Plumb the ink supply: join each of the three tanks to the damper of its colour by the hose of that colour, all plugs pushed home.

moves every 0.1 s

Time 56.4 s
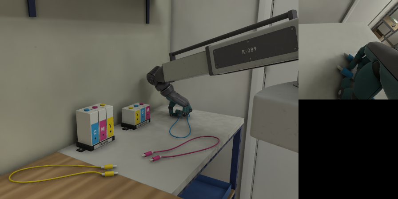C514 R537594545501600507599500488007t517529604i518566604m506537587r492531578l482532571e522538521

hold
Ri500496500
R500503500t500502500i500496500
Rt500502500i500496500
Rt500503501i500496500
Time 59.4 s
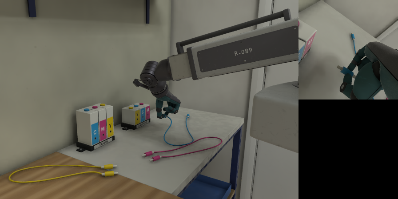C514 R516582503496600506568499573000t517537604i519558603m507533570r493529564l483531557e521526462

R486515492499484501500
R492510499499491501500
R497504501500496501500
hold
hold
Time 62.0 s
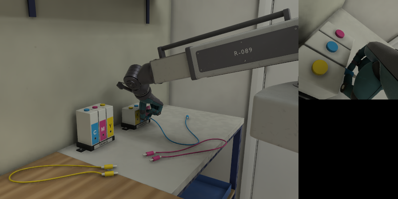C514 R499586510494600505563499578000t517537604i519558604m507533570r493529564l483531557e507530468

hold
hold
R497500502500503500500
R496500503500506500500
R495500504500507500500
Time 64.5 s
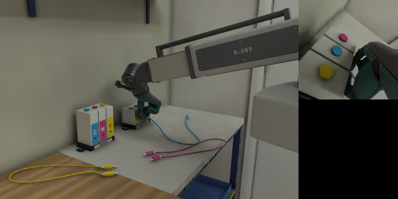C514 R498584511494600504563500578000t518536604i519559604m507533570r492528564l483531556e505529470

R512481502500508500500t501499500i500501500r501500500
R521478504500515500500t500496500i499503501m500500504r500500503l500500503
R531480511500522500500t499494500i499506501m500502509r499501506l500500505
R541486518500527500500t499493500i499507501m500502509l500501510
R549495525499530500500i499505501m500502506r500503506l500500506
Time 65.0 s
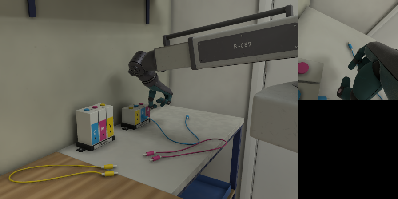C514 R513574516496600507587500550006t518529604i518566605m507534579r491529571l483531563e510520477

R554502530499531499500m499502507r500502505l500500506
R554509532499531499500m500501503l500500505
R552514531500531499500m500501503r500500503
R544516527500529499500m500501503
R533517522500526499500r500500502l500501502
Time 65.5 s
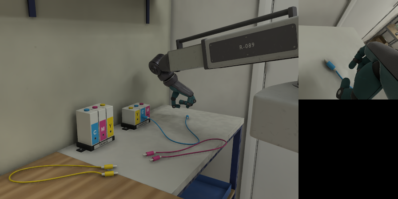C514 R540580531499600507600501497009t518528604i518567606m506536585r492531577l482531569e525524502

R520514515500519499500
R511510509500512499500m500500502
R504505504l500501501
R501502501500501500500l500501501
hold
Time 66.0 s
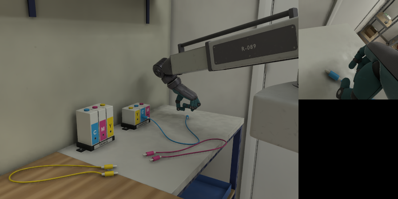C514 R544584534501600507598500481009t518528604i518567606m506536587r492531578l482532570e529529511

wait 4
R499500500
hold
hold
hold
R500502502
R501505505
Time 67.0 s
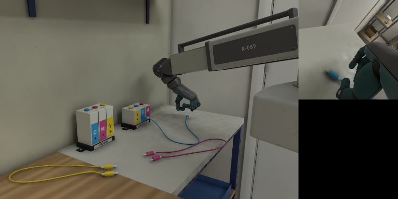C514 R544584534501600507598500482009t518528604i518567606m506536587r492531578l482532570e528529511

R501511508
R501519509
R501521507
R500518504
R500512501
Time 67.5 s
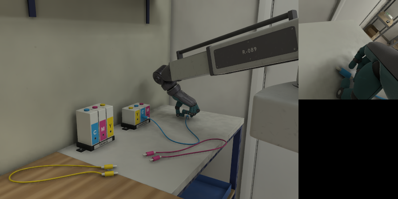C514 R544593537501600507598500482009t518528604i518567606m506536587r492531578l482532570e528536514

R500507500
R500504500
hold
Rt500504500i500497500
Rt499505500i500496500
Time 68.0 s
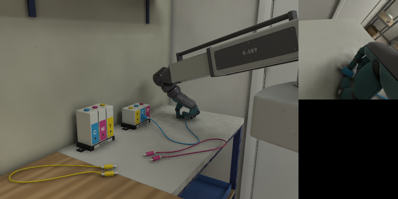C514 R545594537501600507598500482006t518530604i518565604m506536587r492531578l482532570e528538514

hold
Rt500503500i501496500
R500503501i500496500
Rt500502501i500496500
Rt500502501i500496500
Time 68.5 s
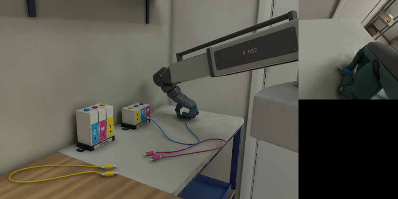C514 R544595537501600507598500482000t517534603i519559604m506536587r492531578l482532570e528538514

Rt500500501i500500501
R500503501t501507497i501493496m500499498r500499498l501500499
Rt502515492i503486491m500498496r500499496l501499496
Rt502520488i504482486m500498496l502499496
Ri504483487m500498496r500499496l502499496
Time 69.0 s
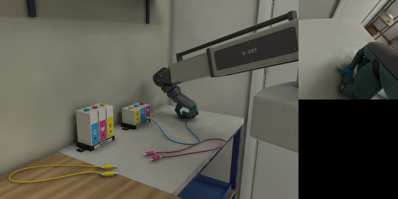C514 R544595537501600507598500482000t518536602i519557602m507534583r492530575l483531566e528538514

R500503501t503520488i504481486m500498496r500499496l502500496
Rm500498496r500499496l501499496
Rm500499496r500499496l501499496
Rm500499496r500499496l500499496
Rm500499496r500499496
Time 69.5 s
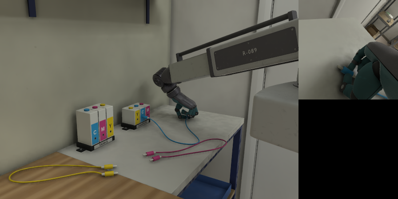C514 R544595537501600507598500482000t518537603i519558603m507532577r492529569l484530560e528538514

Rm500499496r500499496
Rm500500497r500500496l500501499
hold
Rm500501498r500500497l500501499
R500499501
R500491500m500501498r500500497
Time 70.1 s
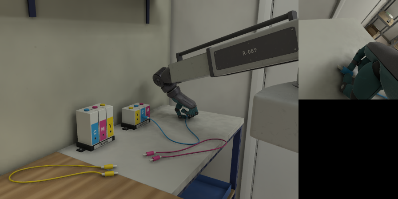C514 R544594537501600507598500482000t518537603i519558603m507532572r492528565l483531557e528538514

R497478497
R493465493500498500500
R487456488500496500500
R482452482500493500500
R476453475500489500500
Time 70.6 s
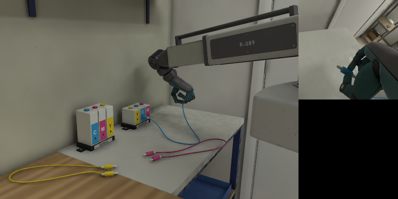C514 R538573530500600507599500490000t518537603i519558603m507533571r492528564l483531557e525521507

R471457468499487500500
R468463463499486500500
R466470459500485500500
R464477455500485500500
R464484453499486500500
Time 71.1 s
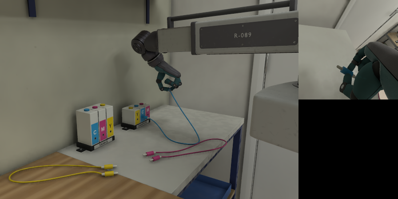C514 R519556508499600507599500517000t518537603i519558603m507533571r492528564l483531557e513505482

R464490451499486500500
R464496450499486500500
R465502448499486500500
R467507448499486501500
R468512448499486501500
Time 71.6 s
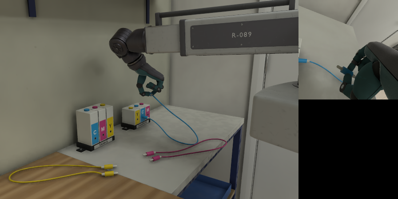C514 R499556480497600506591500542000t518537603i519558603m507533571r492528564l483531557e501504454

R469517448499486500500
R471522450499486500500
R472527451499485501500
R473531454499484501500
R474536457499483500500
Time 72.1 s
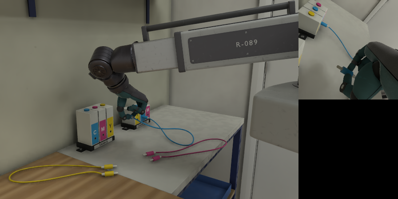C514 R484569454496600506576499565000t518537603i519558603m507533571r492528564l483531557e492514426

R475538465499483500500
R477537473499483501500t503520486m500500499
R482531483499486501500
R488522492499490501500
R493513498499494501500
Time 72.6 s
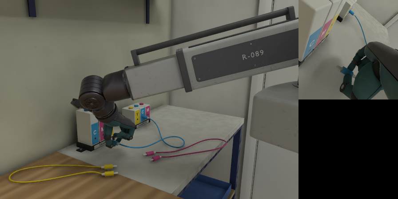C514 R474585443495600504558499581000t518537603i519558603m507533570r492528564l483531557e488529413

R498504500499497500500
R500501501499499500500
R500500501
hold
R498500503
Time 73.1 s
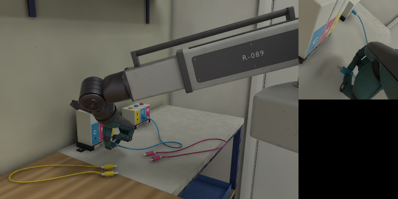C514 R473586443495600503556500583000t518537603i519558603m507533570r492528564l483531557e488529413

R495500505500501501500
R490499508500502501500
R486499511500502500500
R483499512500502500500
R482499513501502501500
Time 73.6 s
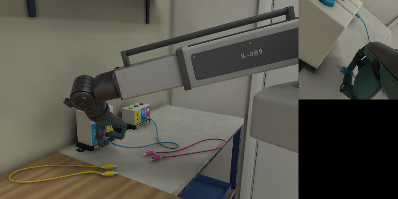C514 R466586448494600504559500581000t518537603i519558603m507533570r492528564l483531557e481530416

R485500512501502501500
R488500509
R492500506
R495500504
R496500504500502500500
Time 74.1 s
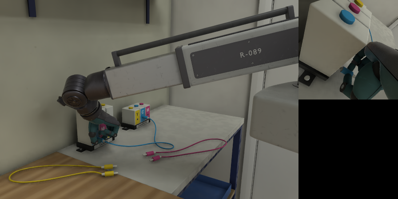C514 R461586451494600505560500580000t518537603i519558603m507533570r492528564l483531557e475530420

R496499504500505500500
R497500503500505500500
R498500502
hold
hold
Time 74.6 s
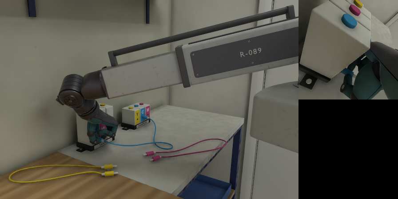C514 R460586452494600505564500577000t517537603i519558604m507533570r492528564l483531557e472530421

hold
R498500503500503500500
R496500504500506501500
R495500504500508501500
R495500504501507501500
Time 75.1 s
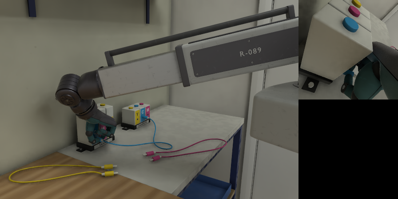C514 R459586452494600506571500571000t515538603i519558604m507533570r492528564l483531557e470530422

R495500504501506501500
R495500505501504501500
R494500506501502501500t507520485i504481486
R493500506
hold
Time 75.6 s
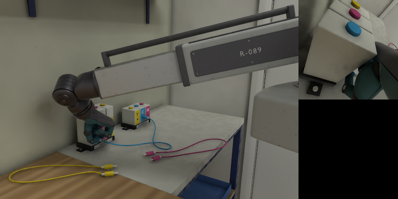C514 R458586453493599508574500567000t514538603i519558604m507533570r492528564l483531557e468531423

hold
R499500502500491500500
R502500500500483500500
R503500499500486500500
R504500499499492500500
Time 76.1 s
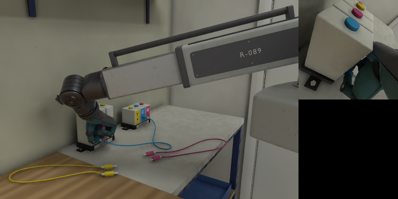C514 R459586453491599507561500579000t518537604i519558604m507533570r492528564l483531557e473530421

hold
R502500500500499500500
hold
hold
R499499502500502500500
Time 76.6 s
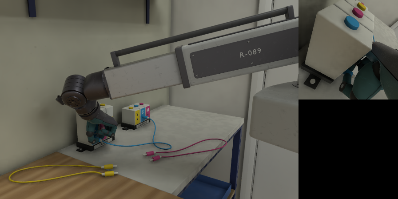C514 R459586453491599506560500580000t519537604i519558604m507533570r492528564l483531557e474530420

R497499503500503500500t503516488i503485490
R498500503500502500500t502506497i501495497r500500499
R499499502t501499500i500500499r500500501
R501494501i500500499r499500500
R503488499500498500500t501499500i500500499r500500499
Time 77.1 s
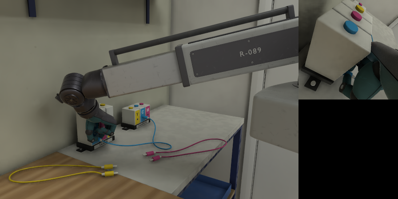C514 R459584453491599507562500579000t518536604i519559603m507533570r492528565l483531557e473529421

R506479495500493499500t500498500i500501500r500500499
R507472491499488499500t500496500i500503501m500500504r500500503l500500503
R507470487499481499500t500494500i499506501m500501505l500500505
R506472483499475498500t499494500i498507501m500502511r499502508l500501510
R505478480499471498500i499505501m500502511r499501506l500500506
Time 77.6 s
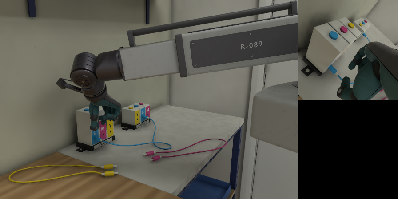C514 R462570445492600502532500595006t518529604i518566605m507534579r492529572l483531564e484517414

R503484480499469498500m500502509
R502489483499472498500r500501503l500501502
R501492487499476498500m499501503r500501503l500501502
R500495492500483499500m499501502r500501503l500501502
R501498497500489500500r500501502l500501505
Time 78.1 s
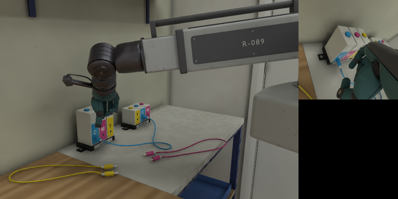C514 R462565437495600499489500599008t517528604i518567605m506536586r491530577l482532567e496511408

R501499500m500501501
Rl500500502
R500500501500500500500l500500501
hold
hold
B497493500
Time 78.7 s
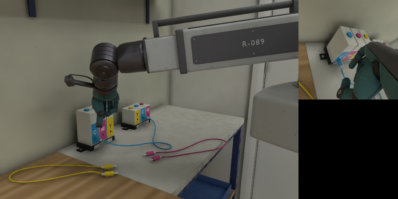C514 R463565437496600499486500599009t517528604i518567605m506536587r492531578l482532570e497511408

B493482500
B488470500
B483461500
B480454500
B479450500
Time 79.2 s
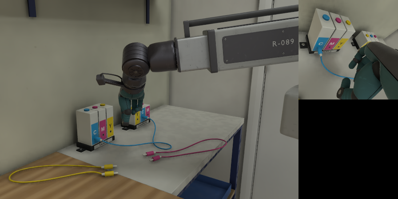C514 R484565442495600499486500599009t517528604i518567605m506536587r492531578l482532570e516511412

B480450500
B481454500
B483460500
R499500501 B488470500
B492481500
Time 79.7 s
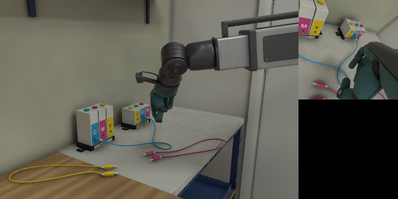C514 R506565448495600499486500599009t517528604i518567605m506536587r492531578l482532570e539511418

hold
hold
hold
hold
hold
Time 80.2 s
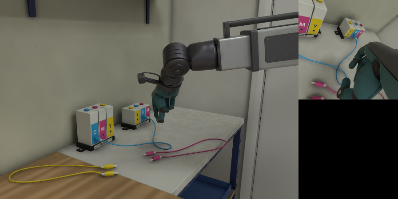C514 R506565447495600499486500599009t517528604i518567605m506536587r492531578l482532570e541511418

hold
hold
R501502499500496500500
R502506496500491499500
R503515491500484498500
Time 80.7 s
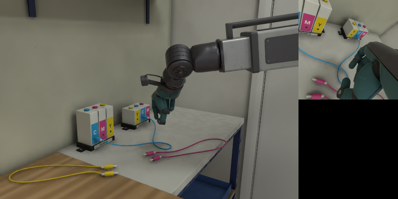C514 R507567446497600499477500597009t517528604i518567605m506536587r492531578l482532570e543512418

R503525486500477498500
R503532482501474498500
R502533483501476499500
R501528488500482499500
R501519493500488499500
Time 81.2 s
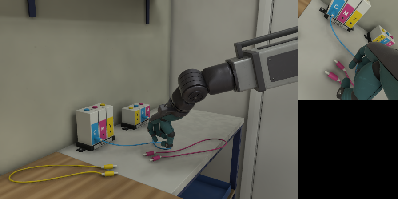C514 R508582438500600500441500581009t517528604i518567605m506536587r492531578l482532570e551524415

R500509497500494500500
hold
R500500501
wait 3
R501500502
hold
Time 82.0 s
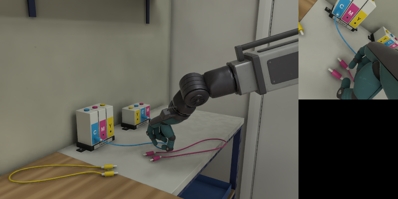C514 R508584437500600500438500579009t517528604i518567605m506536587r492531578l482532570e552526415

hold
hold
R500502501
R498506501
R497512500499500500500
R497519500
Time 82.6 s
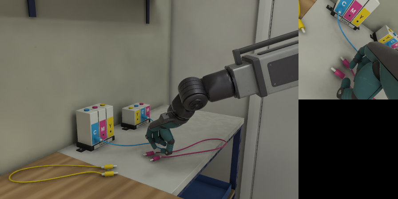C514 R507588437500600500438500579009t517528604i518567605m506536587r492531578l482532570e551529415

R498520501
R499517501500501500500
R499511501
R499506502
R499504503
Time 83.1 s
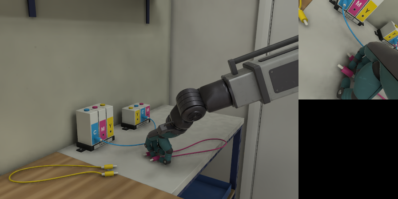C514 R506594437500600500439500579008t517528604i518566604m506536587r492531578l482532570e550535415

hold
Rt500503500i500498501
Rt500505500i500497501
Ri500497501
Rt500503500i500497500
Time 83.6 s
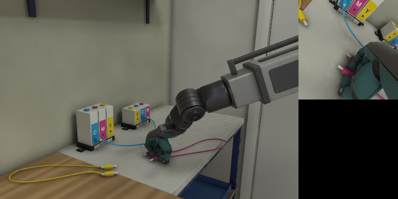C514 R506594437500600500439500579002t517533604i518562603m506536587r492531578l482532570e549535416

Rt500502500i500496500
Rt500502500
Rt500503501i500497501
Rt501502499i501498500m500500499
Rt502510494i502490494m500499496r500499496l501500498
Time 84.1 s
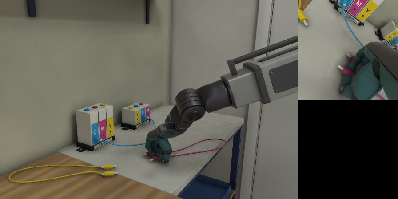C514 R506594437500600500439500579000t518535603i519559603m506536586r492531578l482532570e549535416

R501503501t503518489i504484489m500498496l501499496
Rt503519489i504483488m500498496r500499496l502499496
Rt502520489i504482488m500498496r500499496l502499496
Rt502520488m500498496r500499496l502500496
Rm500499496r500499496l501499496
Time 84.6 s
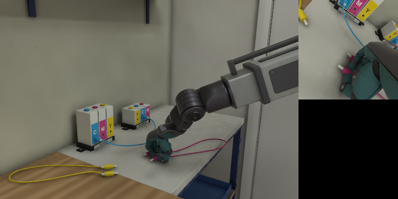C514 R506595437500600500439500579000t518537603i519558602m506533579r492530572l484531563e549535416

Ri504482487m500499496r500499496l501499496
Rm501499496r500499496l500500497
R501498502m501499496r500499496l500500498
R501492503m500499496r500499496l500500498
R502482508499503500500
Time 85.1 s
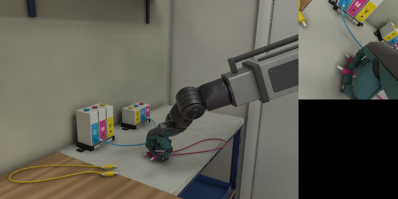C514 R506592438500600500439500579000t517537604i519558603m507532573r492528567l483530558e550534416

R504471515498507499500m500500497r500500497l500501499
R507467526496513498500
R509468536495518497500
R511473546494522496500t504520486m500501498r500501498
R513481552493524496500
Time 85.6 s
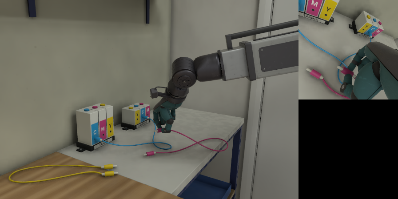C514 R511576455503599490467511594000t517537604i519558603m507533570r492528565l483531557e547519428

R514489556493525497500
R514495558494524498500
R514500559494524499500
R513503559493525500500
R511508558493526500500
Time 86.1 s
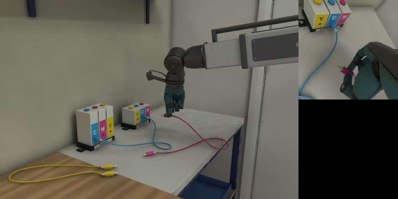C514 R519575485496597475512525596000t517537604i519558603m507533570r492529565l483531557e544515456

R507513556493526501500
R503518550493526501500
R499520540494524502500
R497519529495519502500
R497514518497512502500
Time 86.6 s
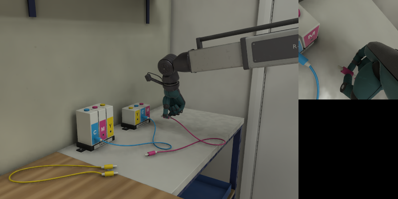C514 R519585506481593468548537580000t517537604i519558603m507533570r492529565l483531557e539522483

R498508509499507501500
R499503503
hold
hold
R496500504500501500500
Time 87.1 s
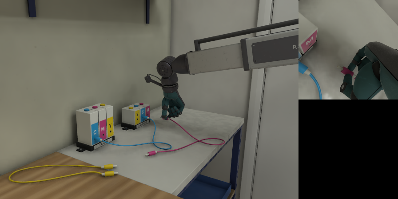C514 R518586508479593469551537577000t517537604i519558603m507533570r492529565l483531557e538524485

R491500507499502500500
R486499510499503499500
R482499512500504499500
R480500513500504499500
R481500513499504499500
